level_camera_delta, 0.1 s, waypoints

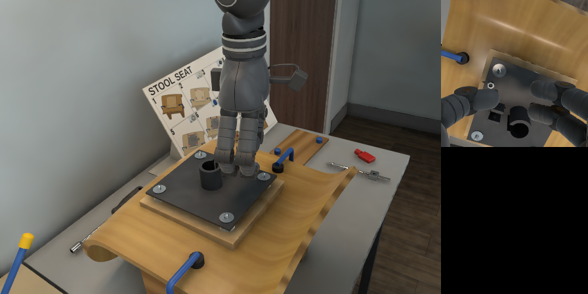R 22 353 501, 0 100 -2, -30 -2 -95, 34, tips 0 -29 159, 15 27 160, -15 27 160. Base. Camera 625, -4 54 84, 100 7 0

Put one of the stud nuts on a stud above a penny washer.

R500502506501506500501t500500500i500500500m500500500 B500500500
